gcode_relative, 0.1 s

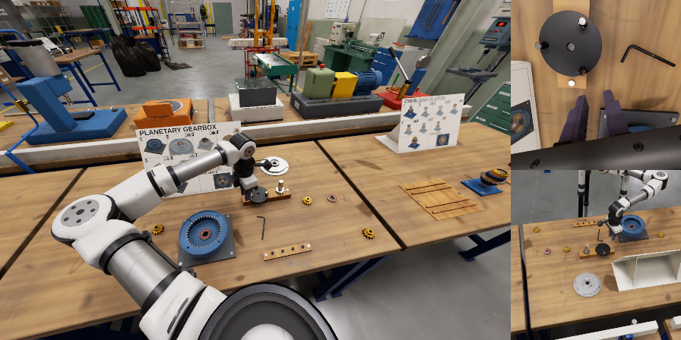R 654 116 94, -1 0 -100, -79 -61 1, 22. Base. Camera 252 13 607, 72 12 -68, 16 -99 0

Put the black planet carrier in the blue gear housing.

G91 G1 X7.5 Y-5.9 Z-0.6 A0.0 B0.0 C3.4 S21.7
